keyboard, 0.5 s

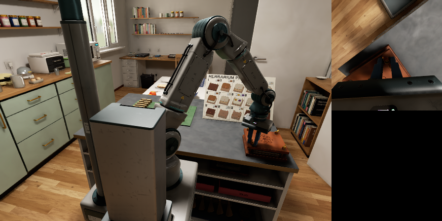R 396 484 712, 0 100 0, -70 0 71, 18. Base. Camera 560, 0 42 91, 100 1 0

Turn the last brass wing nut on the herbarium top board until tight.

> w1 e15
